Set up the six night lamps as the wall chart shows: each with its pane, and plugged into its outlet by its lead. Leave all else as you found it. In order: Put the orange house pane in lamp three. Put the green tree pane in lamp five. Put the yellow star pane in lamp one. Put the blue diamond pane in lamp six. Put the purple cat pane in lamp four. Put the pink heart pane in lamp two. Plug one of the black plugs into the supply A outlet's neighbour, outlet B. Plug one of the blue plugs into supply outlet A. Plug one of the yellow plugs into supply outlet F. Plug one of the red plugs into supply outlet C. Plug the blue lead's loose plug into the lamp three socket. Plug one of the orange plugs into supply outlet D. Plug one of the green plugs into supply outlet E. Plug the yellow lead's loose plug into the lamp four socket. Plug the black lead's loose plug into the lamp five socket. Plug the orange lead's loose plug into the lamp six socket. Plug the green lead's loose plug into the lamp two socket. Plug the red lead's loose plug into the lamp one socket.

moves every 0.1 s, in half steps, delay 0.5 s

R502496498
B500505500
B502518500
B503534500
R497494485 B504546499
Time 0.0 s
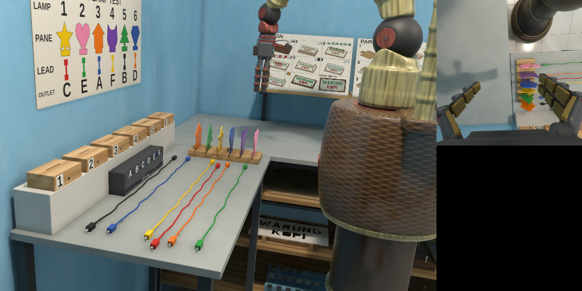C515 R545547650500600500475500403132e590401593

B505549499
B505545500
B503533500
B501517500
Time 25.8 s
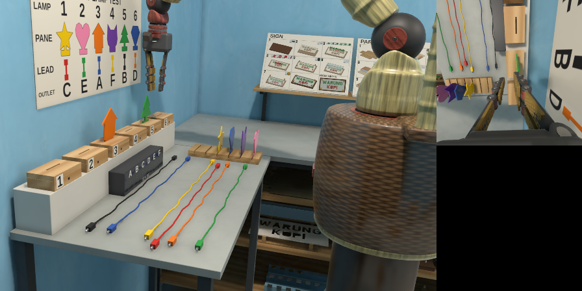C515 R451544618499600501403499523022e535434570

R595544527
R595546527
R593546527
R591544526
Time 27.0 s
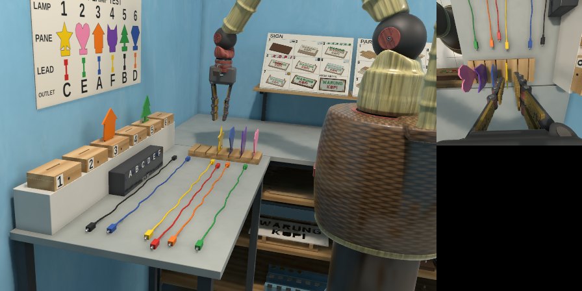C515 R506571634499600500403499523022e558425582

R500516500
R499538504
R502556502
R502556500
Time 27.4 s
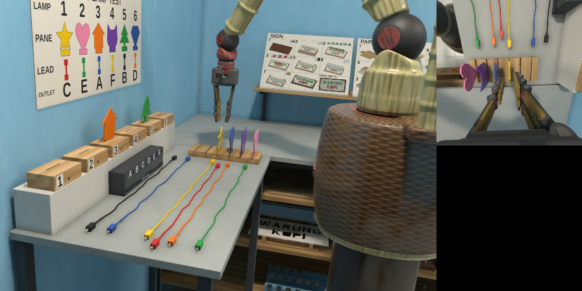C515 R508572634499600500403499523022e559425583

R503550496
R503536496
R503518496502502500500
hold
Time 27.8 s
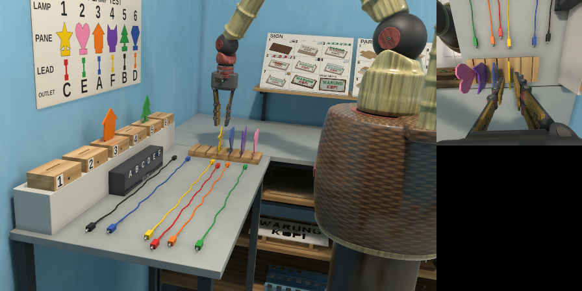C515 R507577635500600500403500523022e557428585

hold
R500496498500500500478
R500498498
hold
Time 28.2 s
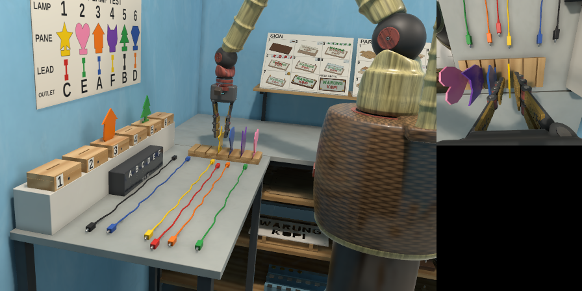C515 R507587635500600500403500523022e554436588

hold
hold
hold
hold
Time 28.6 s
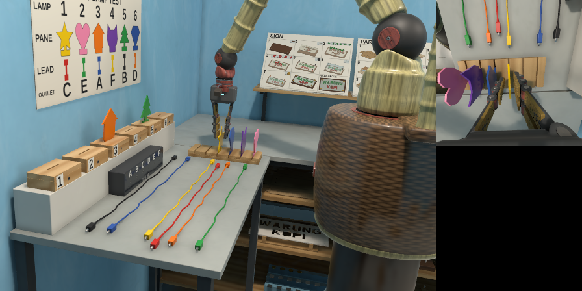C515 R507588635500600501403500524022e554436588

hold
hold
hold
R499470494
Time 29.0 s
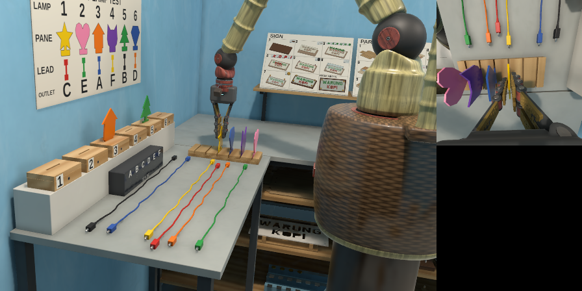C515 R507588635500600500403500524004e553436588

R495446483
R479444453
R463462421
R450474404
R448476402
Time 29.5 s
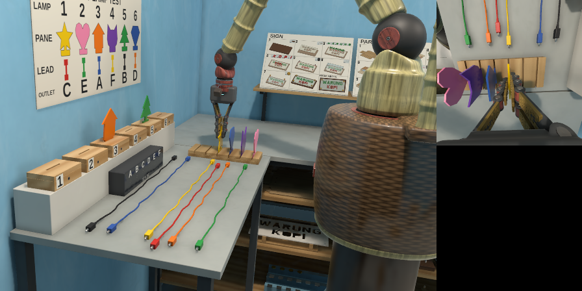C515 R507588635500600500403500524003e553436588

R450476404
R454476405498498502500
R454476405
R452476403
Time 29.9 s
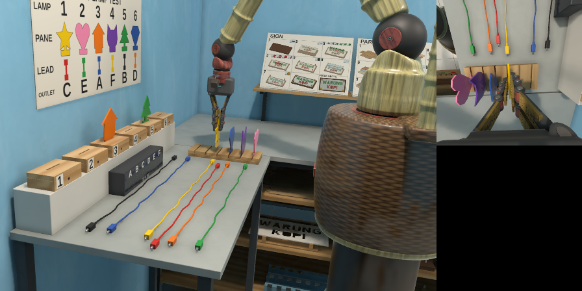C515 R502578624500600501403500524003e552428577

R450476402
R450476402
R452478405
R452476405
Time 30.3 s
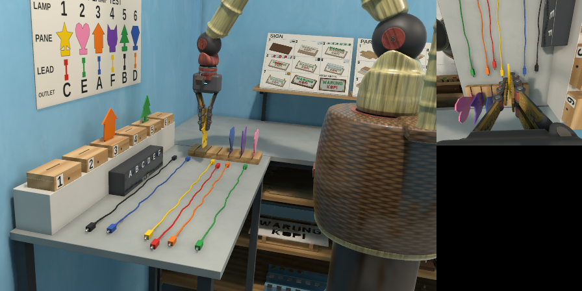C515 R491574607500600501403500523003e548425569

R452476405
R451476407
R451478407
R451478407
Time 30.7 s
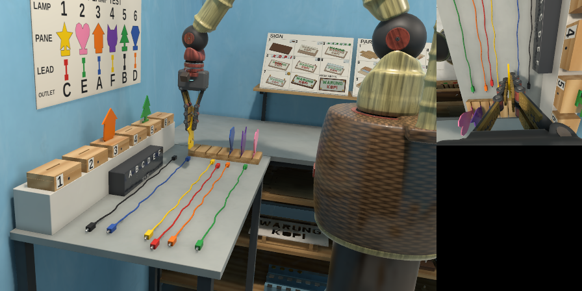C515 R480570586500600501403500523003e544423557

R451476407
R451476407
R453478407
R453478407
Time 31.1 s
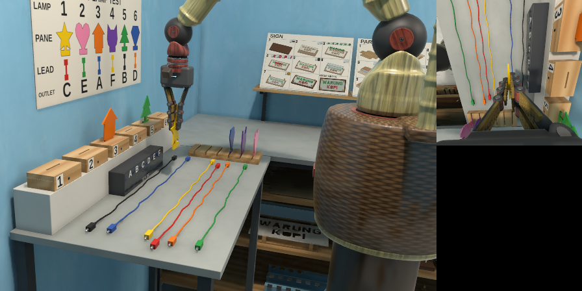C515 R469566566500600501403499523003e540422546

R451476407
R451476407
R451476409
R453476409
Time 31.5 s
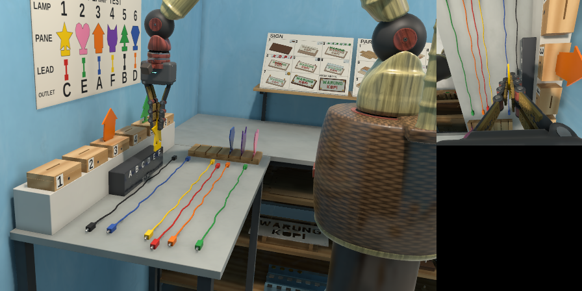C515 R458561546500600501403500523003e536423535

R451476407
R451476407
R453476407
R451478409
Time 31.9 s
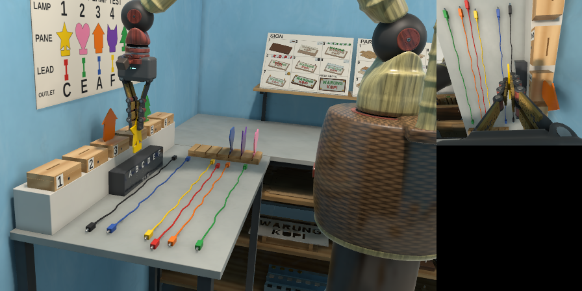C515 R447557526500600501403500523003e532426525

R445484418
R438492431
R432502450
R429510466
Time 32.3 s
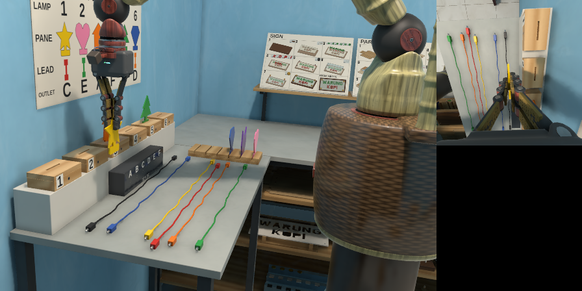C515 R434552504500600501403500523003e526433513

R437514479
R449512488
R473506495
hold
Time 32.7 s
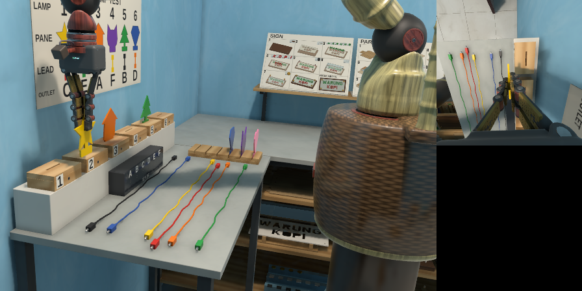C515 R423550489500600501403500523003e520443506

hold
hold
hold
hold
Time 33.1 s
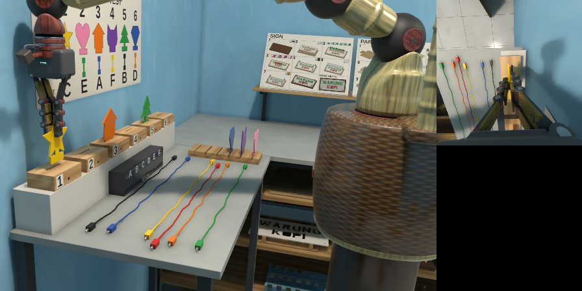C515 R407554483500600500403500523003e510465503

R505498505
R507498507
hold
hold
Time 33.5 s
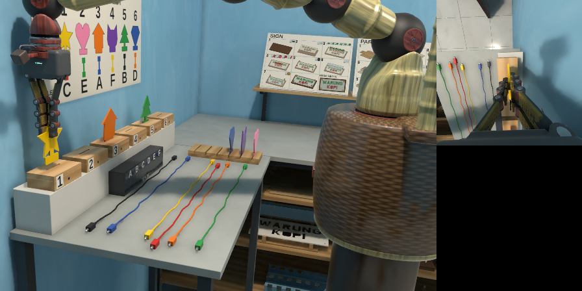C515 R407553482499600500403499523003e510465503

R508496502
hold
hold
R508502502
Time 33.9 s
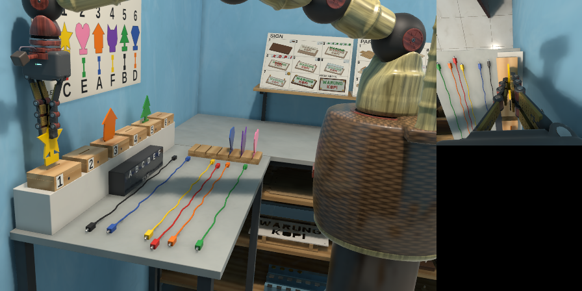C515 R407554483499600500403499523003e510465503

R510508502
R510510502
R508506502
R504502503
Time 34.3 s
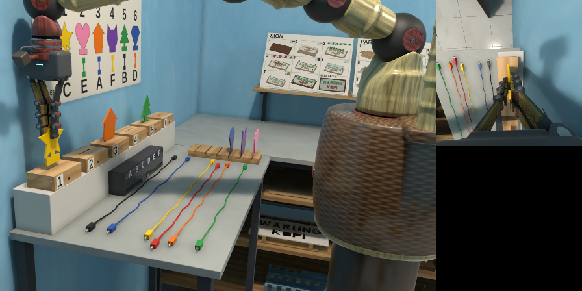C515 R407554483499600500403499523003e510464503

R502502502
R502504502
R501504504
R502508502
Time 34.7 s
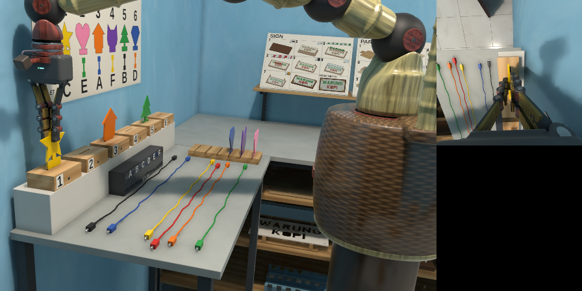C515 R408556483499600500403499523003e511464503

R504514503
R508518502
R508524502
R508526502
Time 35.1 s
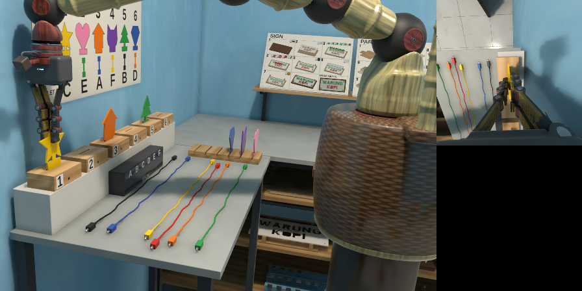C515 R408556483500600500403500523003e510466503

hold
hold
R508514502
R508502502
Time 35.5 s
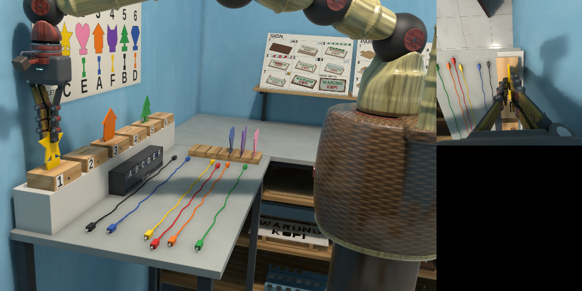C515 R407556483499600500403499523003e510467503

R508494502
R508486502
R509484504
hold
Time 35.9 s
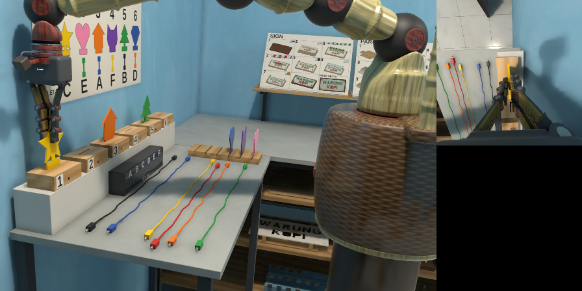C515 R407557483499600500403499523003e509468503

hold
hold
R508500502
R512502502
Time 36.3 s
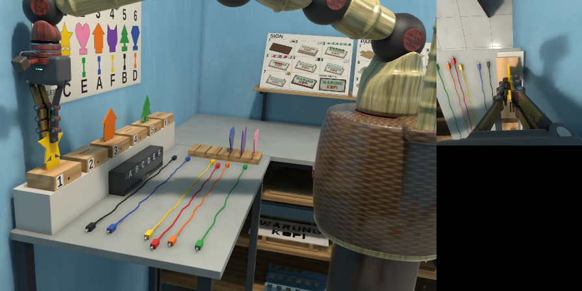C515 R407556483500600500403500523003e510466503

R512502502
R507500504
R504502503
R502502502
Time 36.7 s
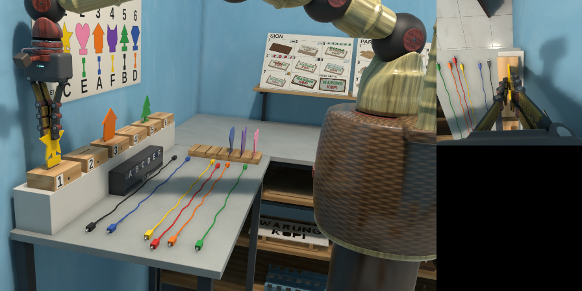C515 R408555483499600500403499523003e511464503

R500498502
R502500502
R501500504
R501500504
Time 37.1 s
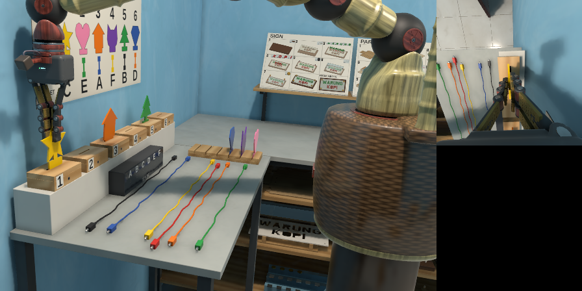C515 R409556483499600500403499523003e511463503

R501502504
R502504502
R506506501
R510504502
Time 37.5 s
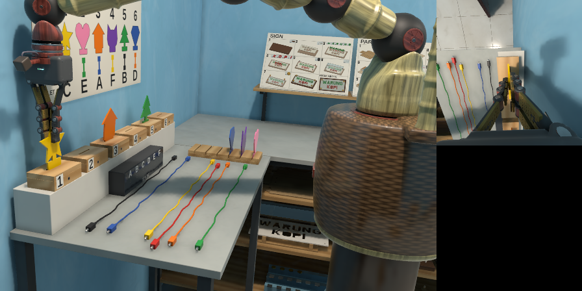C515 R408556483500600500403500523003e510465503

R510504502
R510506502
hold
hold
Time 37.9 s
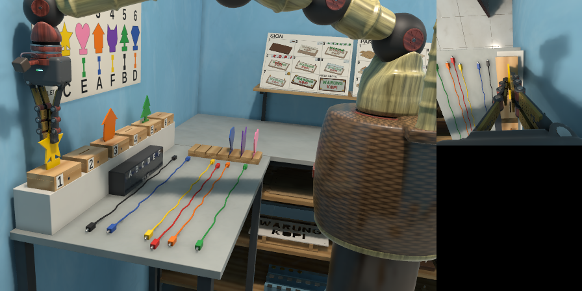C515 R407557484500600500403500523003e510467503

R506500501500500500516
hold
hold
R505498503
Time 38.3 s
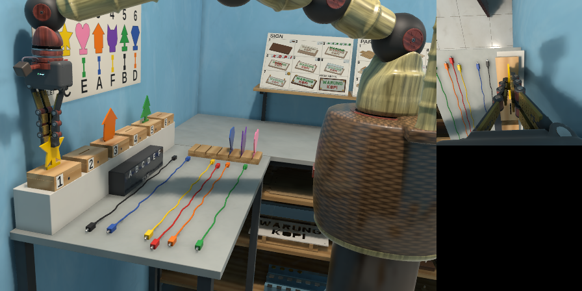C515 R408559484499600500403499523003e510466503

hold
R505492503
hold
hold
hold
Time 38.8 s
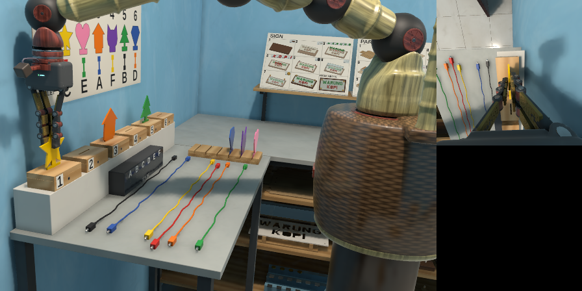C515 R408560483499600501403499523009e510467503

hold
R506466511
R512436521
R527414530
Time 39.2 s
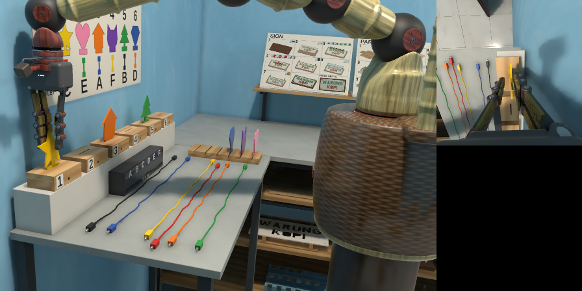C515 R408560484499600500403499523022e510466503

R548422534
R568446536
R586480539
R589504554
R582508571
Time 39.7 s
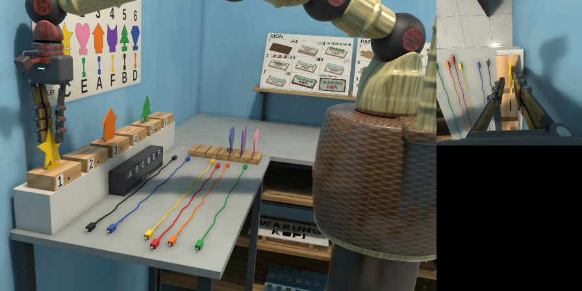C515 R408554485499600500403499523022e511461504

R571510585
R565512592
R563514594
R563514592
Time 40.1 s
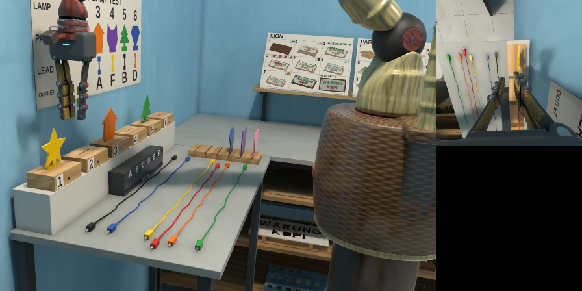C515 R421544492498600500403498523022e521439508

R561514592
R561514592
R561514594
R563514594500500498500
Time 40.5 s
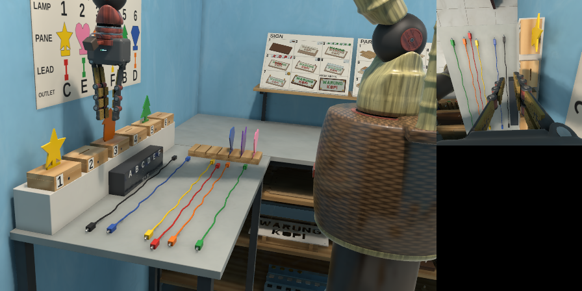C515 R436547509498600500403499523022e530427517

R561514594
R561514592
R561514592
R563516592
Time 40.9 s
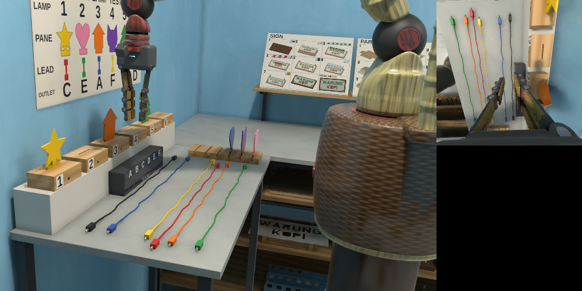C515 R449551528499600500403499523022e537421526

R561514594
R561514594
R561514594
R561516592
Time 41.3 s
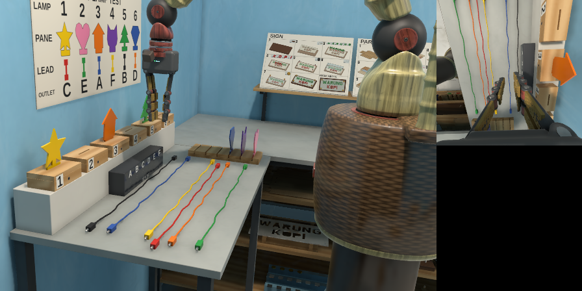C515 R464555550499600499403499523022e544417538

R561516592
R561516592
R561514594
R561514592
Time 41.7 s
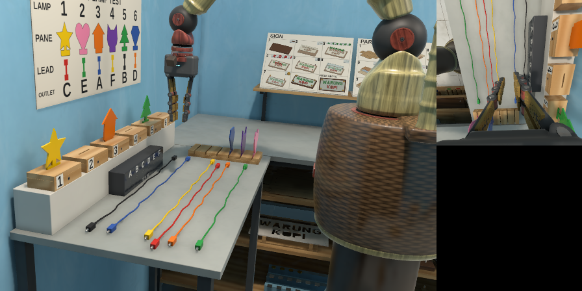C515 R475558567499600499403499523022e548415545

R561516592
R559516591
R559516591
R560514589
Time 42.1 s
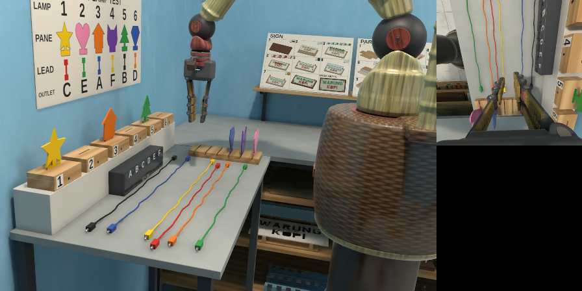C515 R488562586499600499403499523022e552416555

R560514587
R557514583
R542510563
R526504542
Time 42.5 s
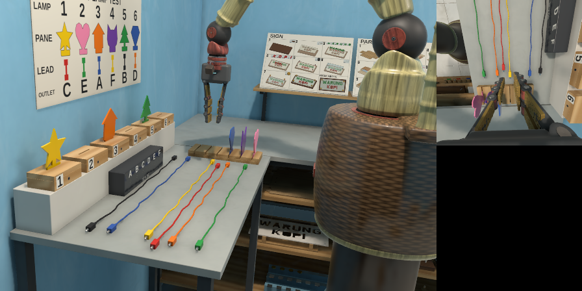C515 R501566605499600499403500523022e557417566

R518502524
R515500519
R510498512
hold
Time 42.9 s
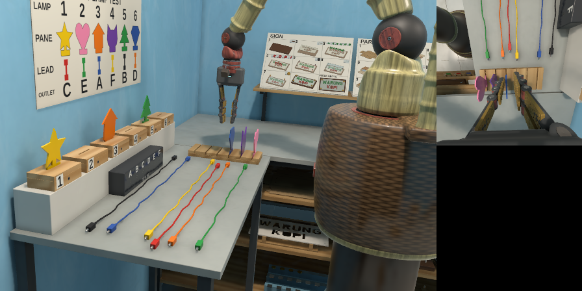C515 R515570626499600499403500523022e563421579

hold
hold
hold
hold
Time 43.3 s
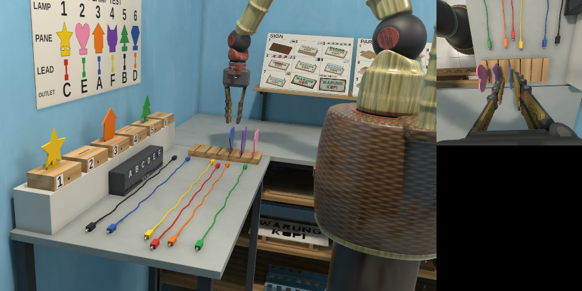C515 R518572631500600500403500523022e564422581

hold
R499494494
hold
R499494494
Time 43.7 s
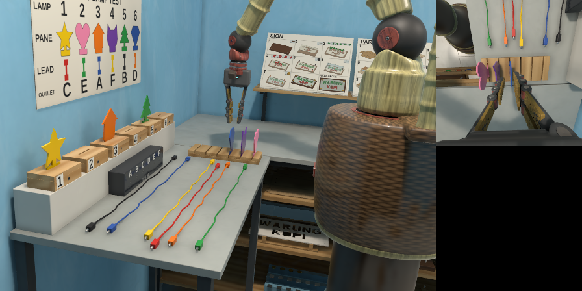C515 R519572632500600500403500523022e564422582

hold
hold
hold
R499518504
R496540507
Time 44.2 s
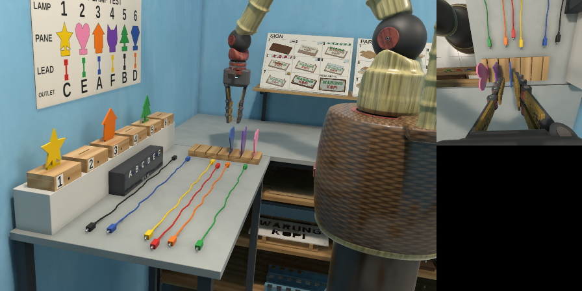C515 R518571632500600500403500523022e564422581

R497556505
R498556502502500502500
R503550496
R505540495
R503520496
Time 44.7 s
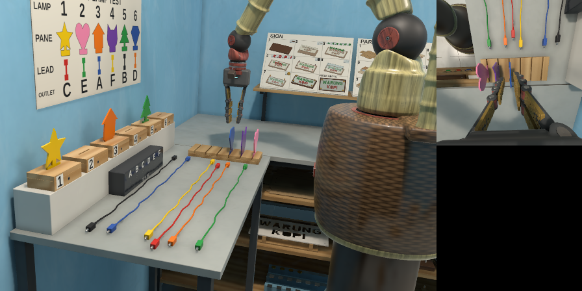C515 R518572632500600500403500523022e564423582

hold
hold
R502496498500500500478
hold
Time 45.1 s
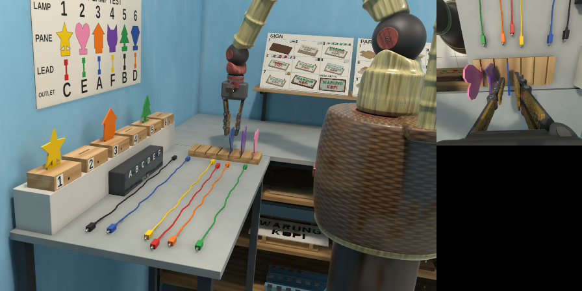C515 R517585633499600500403499523022e560431586

hold
hold
hold
hold
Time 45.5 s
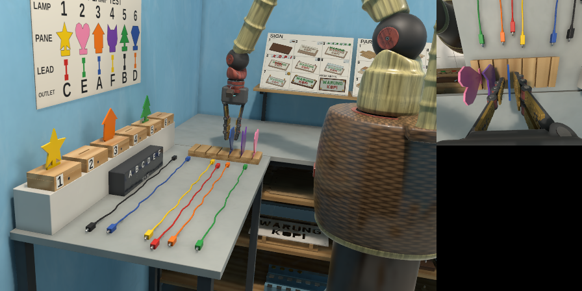C515 R517588633499600500403499523022e559433587

hold
hold
hold
hold
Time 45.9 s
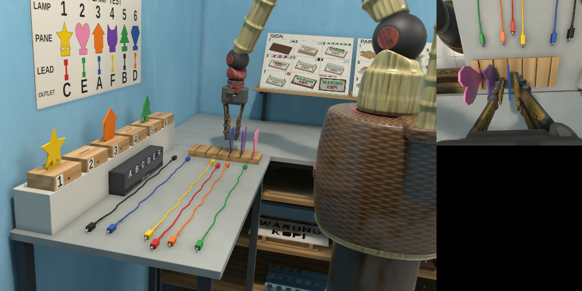C515 R518588633499600500403499523018e559433588

hold
hold
R496470497502500502500
R490446500
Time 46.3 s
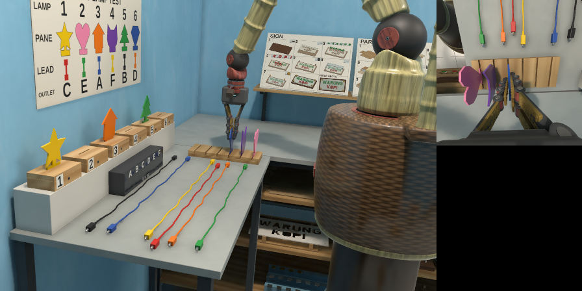C515 R518588633500600500403499523003e559433588

R460432506
R435438510
R415444516
R413448517
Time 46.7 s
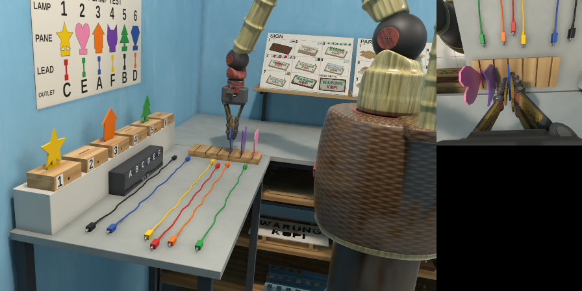C515 R518588633500600500403500523003e559433588

R411446517
R413444515
R414444513
R415444516
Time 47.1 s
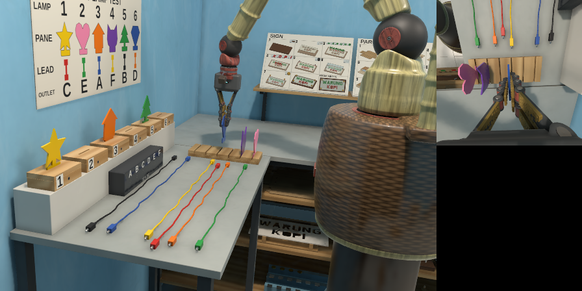C515 R508575635499600501403499523003e559428584

R413444515
R411448517
R411456515
R414468513
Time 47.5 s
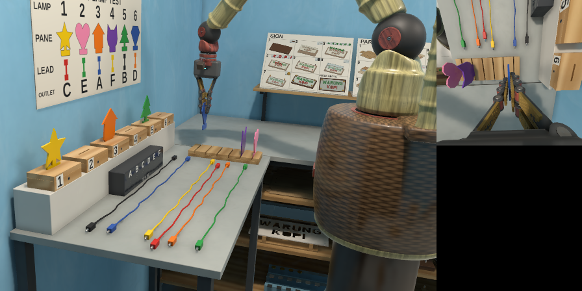C515 R489564639499600501403499523003e552430583

R418486512
R425504510
R435512508
R448512506
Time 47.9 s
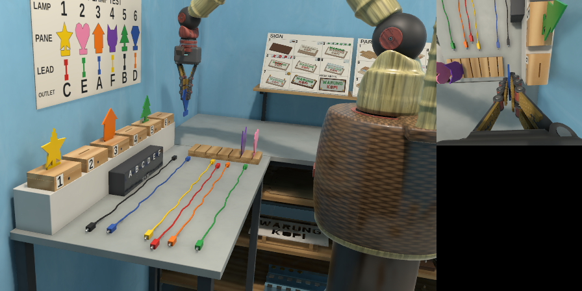C515 R468553644500600500403499523003e542438584

R471506502
hold
hold
hold
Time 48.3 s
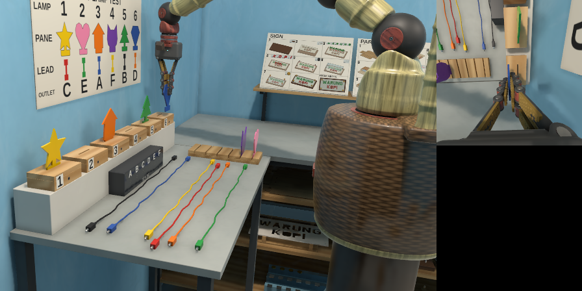C515 R453552647500600500403500523003e535449586

hold
hold
hold
R503498496502500500500
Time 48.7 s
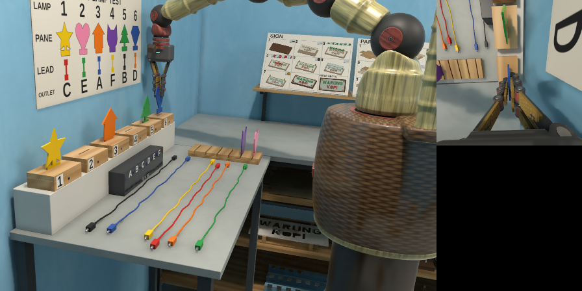C515 R447554648499600501403499523003e531458587

hold
hold
hold
hold
